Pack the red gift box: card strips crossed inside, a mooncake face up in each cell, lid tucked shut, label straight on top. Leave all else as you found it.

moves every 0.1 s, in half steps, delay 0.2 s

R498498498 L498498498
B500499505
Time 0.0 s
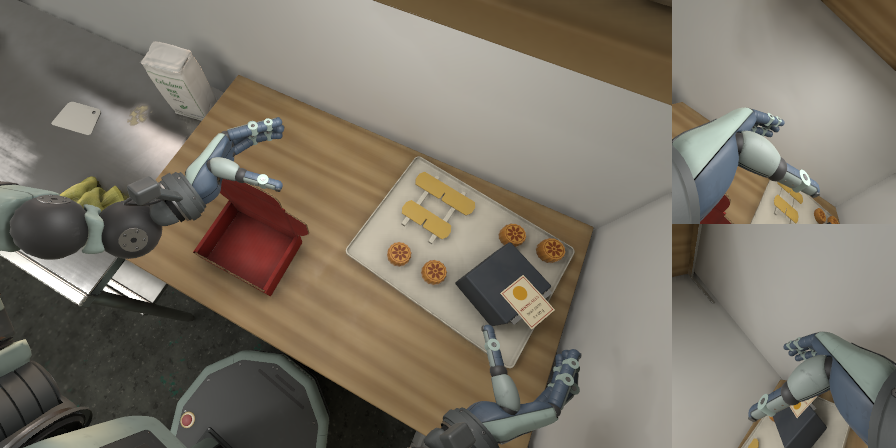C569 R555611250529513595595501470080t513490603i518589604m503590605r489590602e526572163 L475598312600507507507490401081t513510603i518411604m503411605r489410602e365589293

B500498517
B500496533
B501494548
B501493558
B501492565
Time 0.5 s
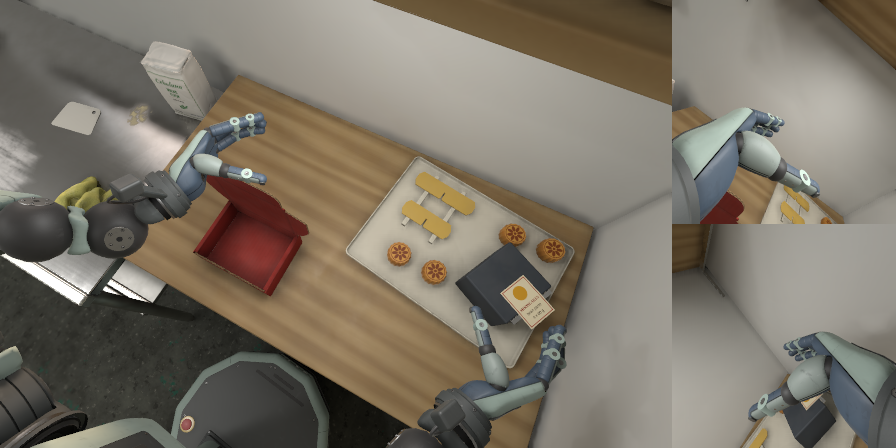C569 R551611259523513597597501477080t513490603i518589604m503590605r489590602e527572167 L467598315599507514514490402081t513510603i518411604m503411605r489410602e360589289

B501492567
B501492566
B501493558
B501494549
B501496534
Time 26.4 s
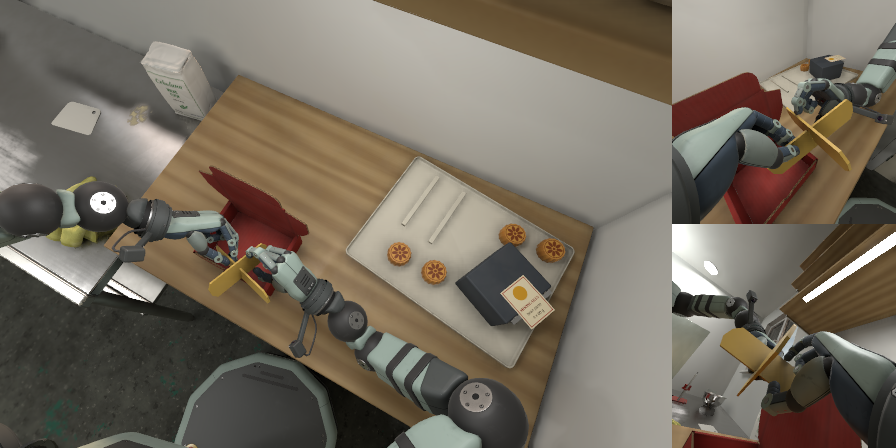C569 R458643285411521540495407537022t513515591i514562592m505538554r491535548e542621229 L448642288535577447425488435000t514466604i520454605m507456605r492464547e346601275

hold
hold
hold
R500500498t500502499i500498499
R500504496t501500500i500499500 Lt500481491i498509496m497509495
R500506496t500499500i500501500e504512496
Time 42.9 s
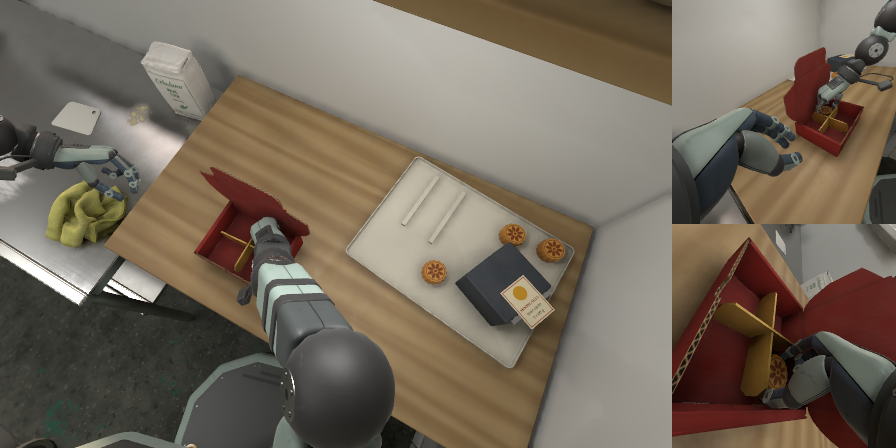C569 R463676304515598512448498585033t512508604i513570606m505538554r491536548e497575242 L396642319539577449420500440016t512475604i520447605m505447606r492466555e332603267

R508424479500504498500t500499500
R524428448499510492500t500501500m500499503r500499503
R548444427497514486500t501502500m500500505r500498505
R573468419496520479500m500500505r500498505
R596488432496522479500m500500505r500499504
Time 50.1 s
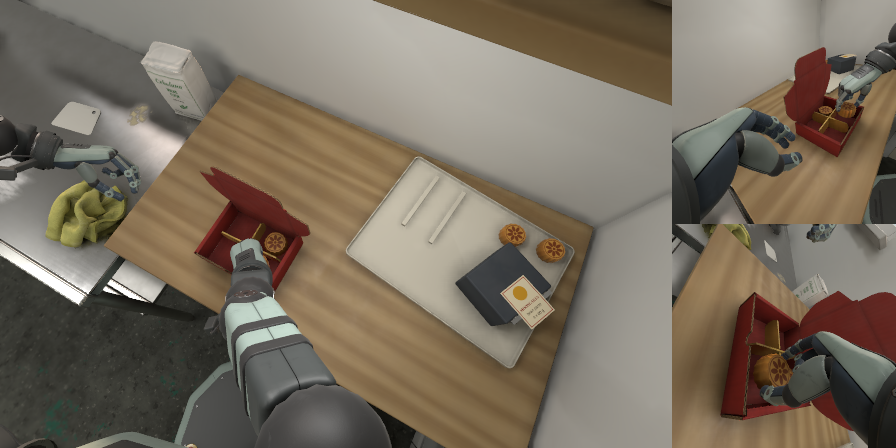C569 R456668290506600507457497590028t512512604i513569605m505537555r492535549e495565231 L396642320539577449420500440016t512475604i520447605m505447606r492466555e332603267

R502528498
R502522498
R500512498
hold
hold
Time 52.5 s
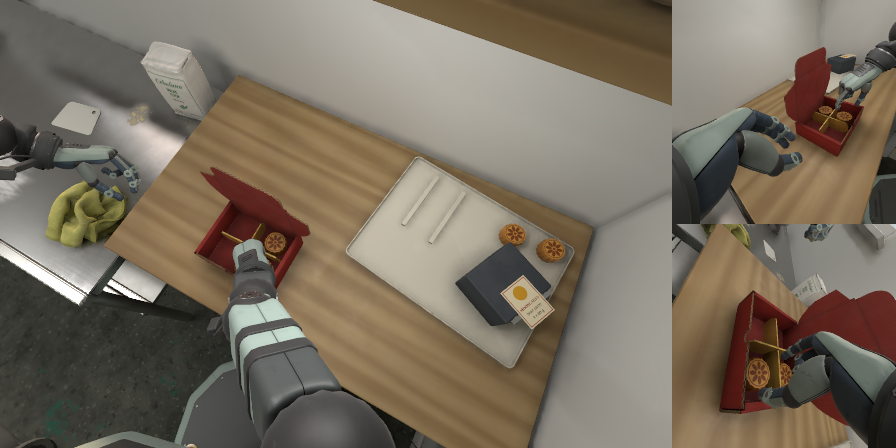C569 R458664289506600507458496591034t512508604i512572605m505537556r492535549e496564230 L396642319539577449420500440016t512475604i520447605m505447606r492466555e332603267

R619462492501510506500r500500503
R625464495499510506500m500500502
R623466497500510504500m500500501
R623470501500510502500m500500501
R622472505500510502500
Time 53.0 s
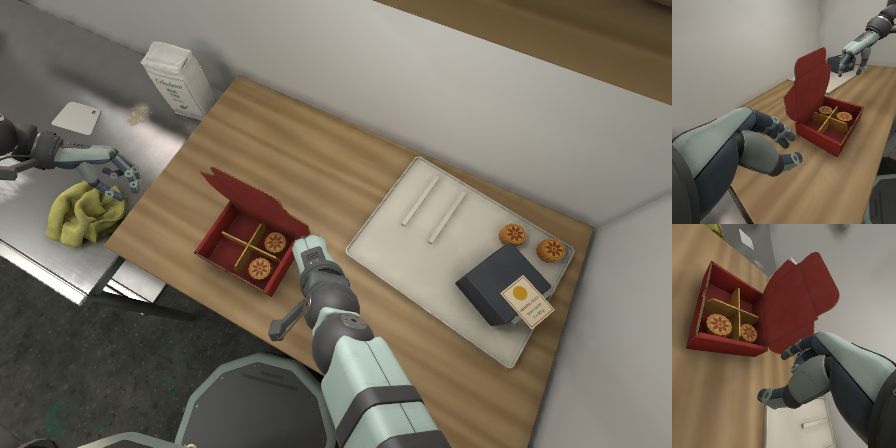C569 R488651286501600507467494594034t512508604i513571605m505537561r492534555e518563209 L396642319539577449420500440016t512475604i520447605m505447606r492466555e332603267

R624474507500510502500e544530462
R626478509500508502500
R623482513500508500500
R621484517502508500500
R621488521502508500500
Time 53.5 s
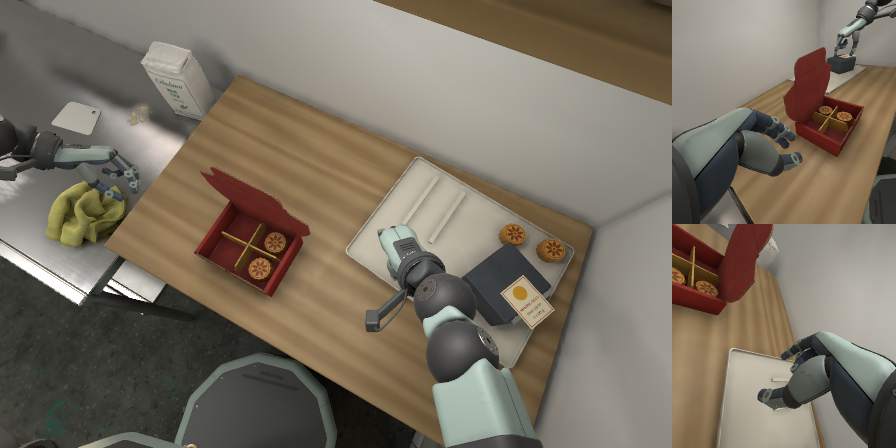C569 R518645288498600506474493596034t512508604i513571605m505537562r492534555e532570196 L396642319539577449420500440016t512475604i520447605m505447606r492466555e332603267

R622494525500506498500
R620500529500504496500
R617508532500504496500
R613514536501504494500
R613524538501502490500
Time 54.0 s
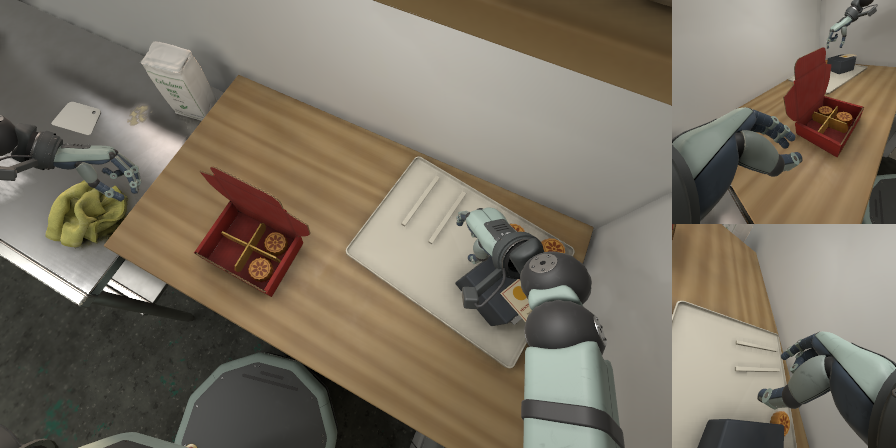C569 R555644295499600507480493598034t512508604i513571605m505537562r492534555e537577202 L396642319539577449420500440016t512475604i520447605m505447606r492466555e332603267

R603534539501500488500
R593550538501496486500
R575568534504494482500
R558570526504494482500
R529540511501496488500
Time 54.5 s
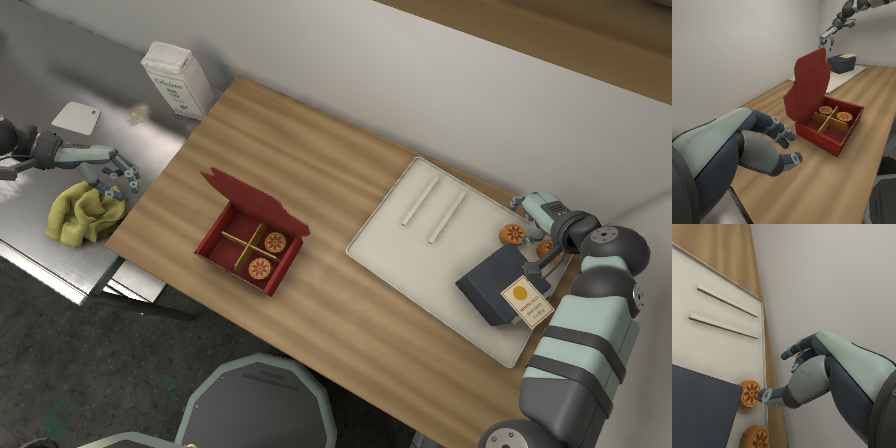C569 R584654306509599507478495597034t512508604i513571605m505537562r492534555e541595221 L396642319539577449420500440016t512475604i520447605m505447606r492466555e332603267

hold
hold
hold
hold
R500500498
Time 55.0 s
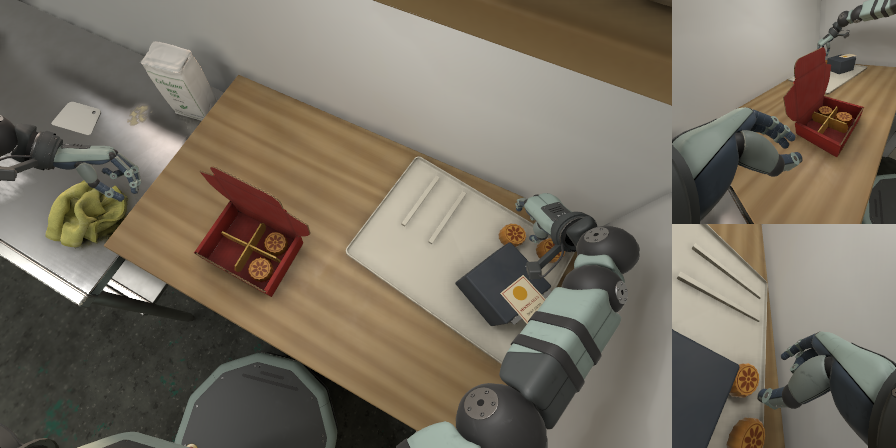C569 R590662308516598508475496597034t512508604i513571605m505537562r492534555e541609229 L396642319539577449420500440016t512475604i520447605m505447606r492466555e332603266

R496500498
hold
hold
hold
R501522492t500499500i500501500
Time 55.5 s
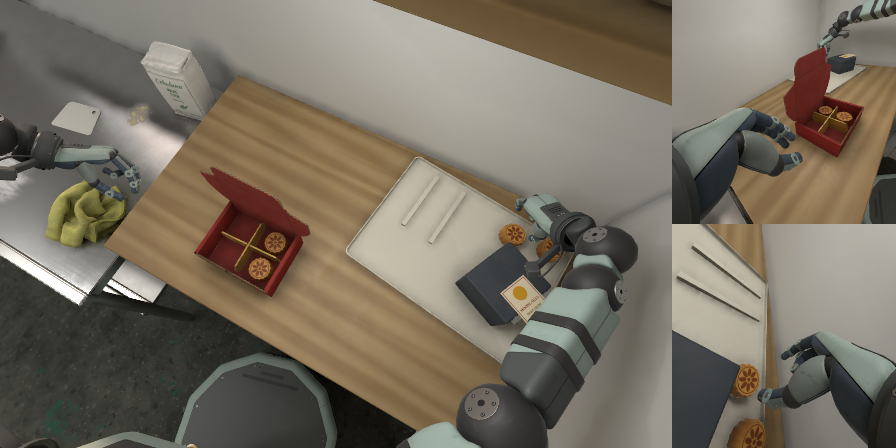C569 R589662309516598508475496597034t512508604i513571605m505537562r492534555e541608228 L396642319539577449420500440016t512475604i520447605m505447606r492466555e332603267

R503546488t500496500i500504500
R503552488
R501544492
R499536494t500498500
R496530496
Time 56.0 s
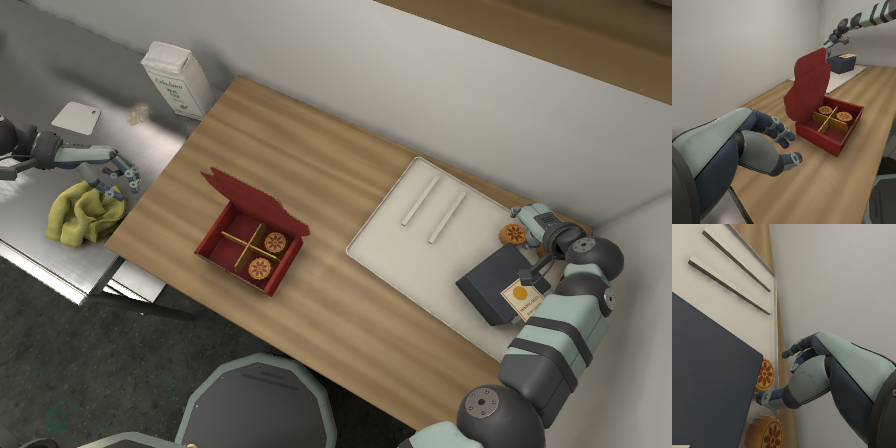C569 R590671307516598508475496597039t512504604i512575605m505537562r492534555e542612228 L396642319539577449420500440016t512475604i520447605m505447606r492466555e332603267

R496518498
hold
hold
hold
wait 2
R496496496
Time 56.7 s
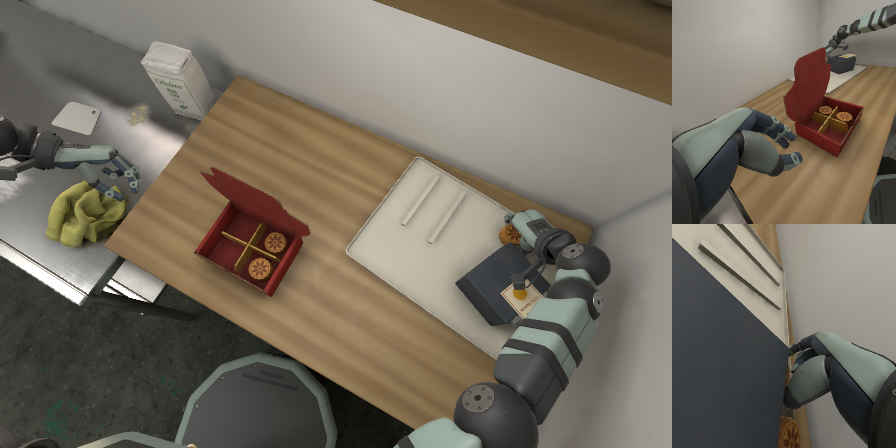C569 R590677307516598508475496597040t512503604i512575605m505537562r492534555e543616228 L396642319539577449420500440016t512475604i520447605m505447606r492466555e332603267

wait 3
Rt500502500i500499500
Rt500505500i500495500
hold
Rt500505500i500495500
Rt500504500i500495500
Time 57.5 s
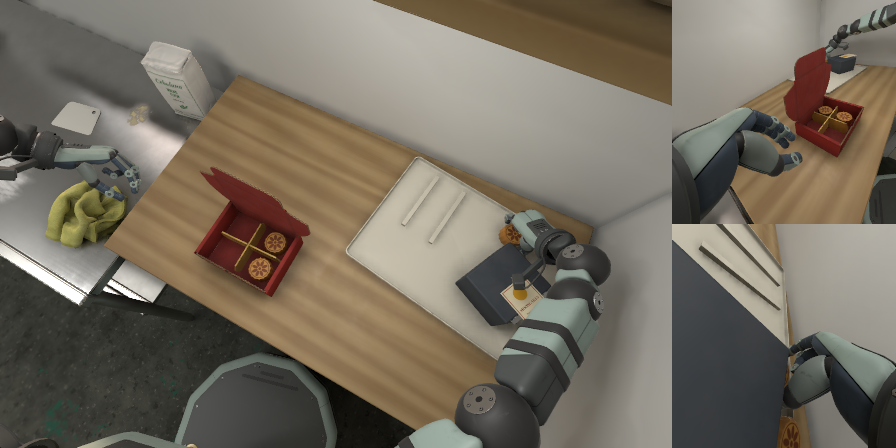C569 R590677307516598508475496597036t512506604i513573605m505537562r492534555e543616228 L396642319539577449420500440016t512475604i520447605m505447606r492466555e332603267

Rt500504500i500495500
Rt500501500i500499500
Rt501505500i501495500m500500499r500500499
Rt501507500i501493500m500500497r500500497
Rt501508500i501492500
Ri500492499m500500497
Rm500500497r500500498
Rr500500498
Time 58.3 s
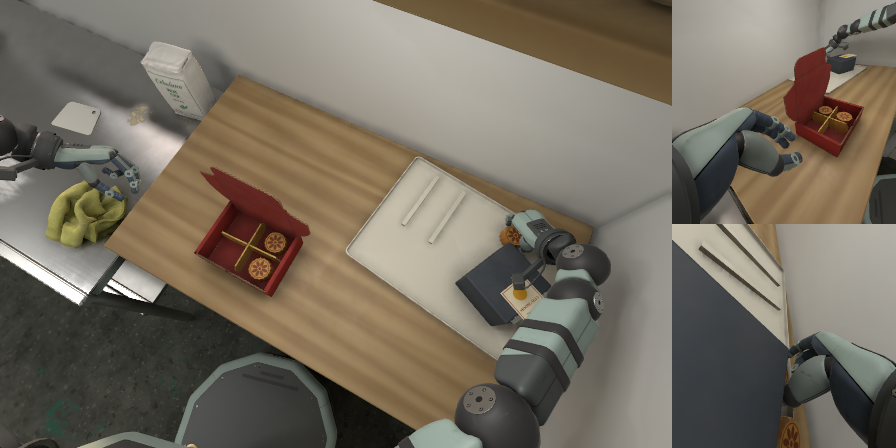C569 R590677307516598508475496597030t513510605i513568606m505537560r492534552e543616228 L396642319539577449420500440016t512475604i520447605m505447606r492466555e332603267

R498492498t500508499m500500497r500500498
R496466498502500500500
R490438501504498504500m500500498r500501498
R467424509506486519500
R440424514511474533500
R425432506514470542500
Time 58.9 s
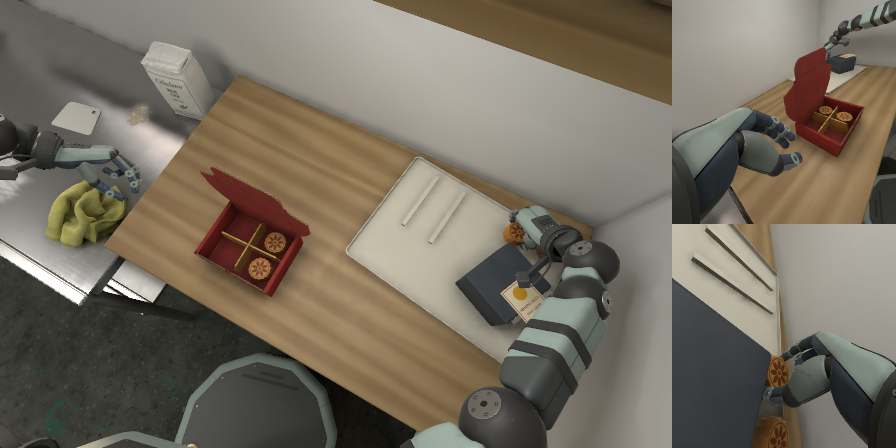C569 R590670307514599509475495597029t513510604i512567605m505537555r492534550e543612227 L397642319539577449420500440016t512475604i520447605m505447606r492466555e332603267

R418436497516468542500
R411438487516470540500
R406442478514472536500
R401448469513476530500
R397456463511478525500
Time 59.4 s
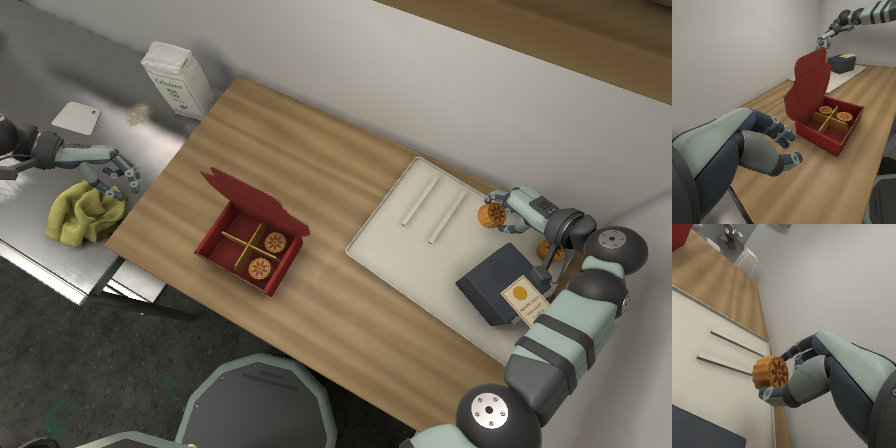C569 R568651310475595520456470585029t513510604i512567605m505537555r492535549e544614226 L396642320539577449420500440016t512475604i520447605m505447606r492466555e332603267

R394464455510480521500
R394472453508484517500e517472429
R392478453509488513500
R390484452507492507500
R388490454504494502500
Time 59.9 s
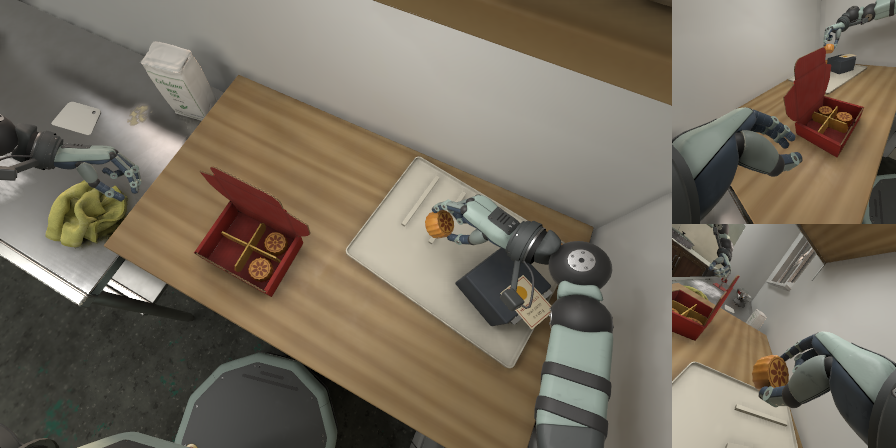C569 R540640300450584522450451571029t513510604i512567605m505537555r492535549e550604207 L396642319539577449420500440016t512475604i520447605m505447606r492466555e332603267

R388496458502496498500
R383502466501498494500
R382508472499502488500
R379514481498504484500
R380520493496506479500e474452537
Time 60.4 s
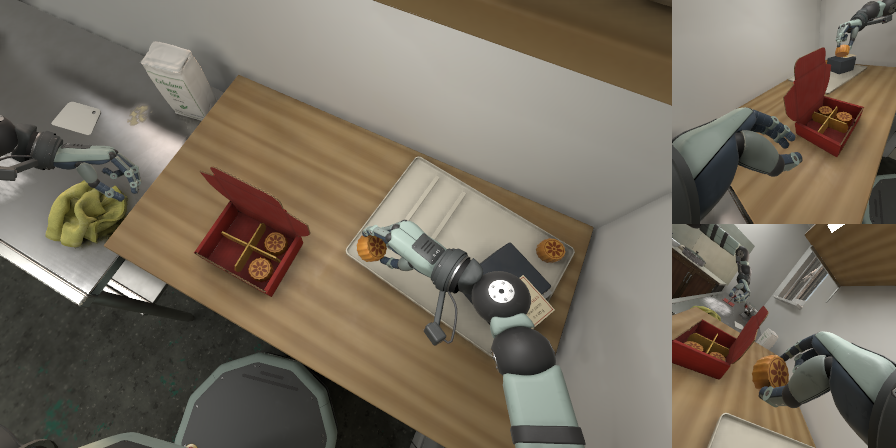C569 R509638289448582523447448566029t512510604i512567605m505537555r492535549e551598193 L396642319539577449420500440016t512475604i520447605m505447606r492466555e332603267

R381526508495510475500e455436566
R381530520493512473500e432422589
R386532532491514471500e406422607
R389534541491514469500
R394536551491514469500
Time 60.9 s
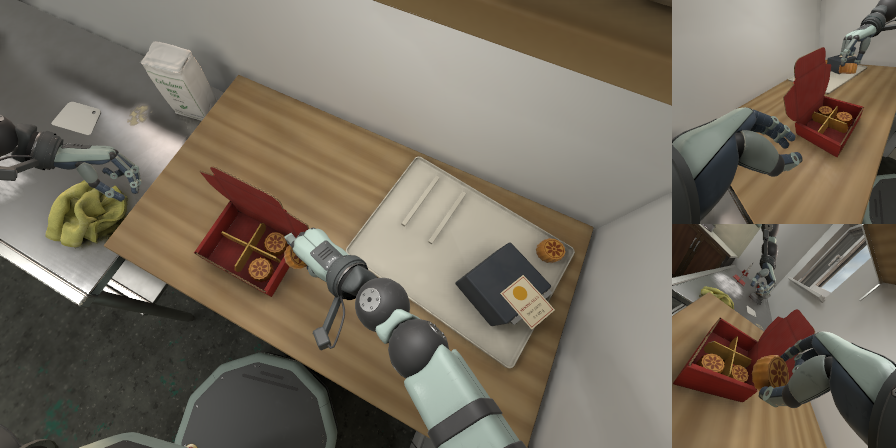C569 R477645289469593522442463573029t512510604i512567605m505537555r492535549e540582206 L396642319539577449420500440016t512475604i520447605m505447606r492466555e332603267

R399540560491516467500
R406540569491516467500
R414538569491516469500
R445524543494510479500
R483506512
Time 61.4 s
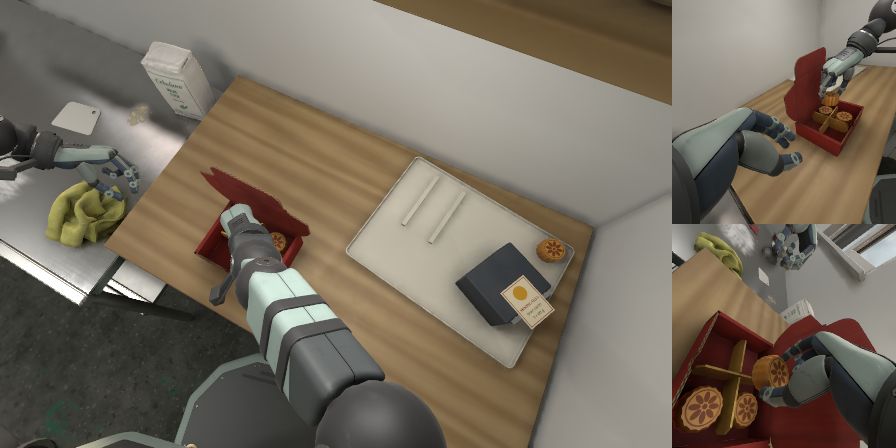C569 R451656305503599515446489583029t513510604i512567605m505537555r492535549e500569234 L396642319539577449420500440016t512475604i520447605m505447606r492466555e332603267

hold
hold
hold
hold
R500500498
